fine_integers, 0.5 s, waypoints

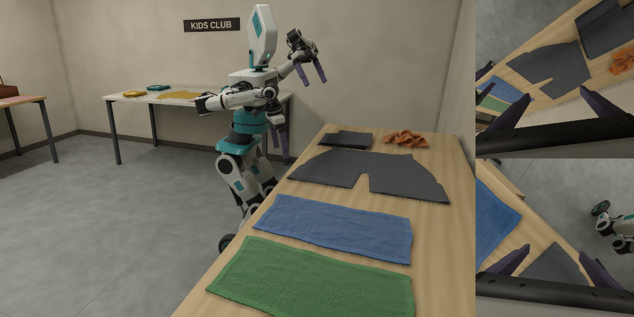R 369 -499 942, 15 10 -98, -58 81 -1, 128. L 423 -134 1182, 52 -24 -82, 41 91 -1, 128. Base. Camera 789 -1797 1436, -41 84 -36, 90 43 -3
36936,-49868,94205,-9120,28202,733,12800,42291,-13440,118178,5359,24855,-1760,12800,0,0,0

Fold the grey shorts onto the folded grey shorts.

40863,-46539,90561,-18399,24517,392,12800,42280,-13437,118210,5356,24855,-1759,12800,-1,5,-3
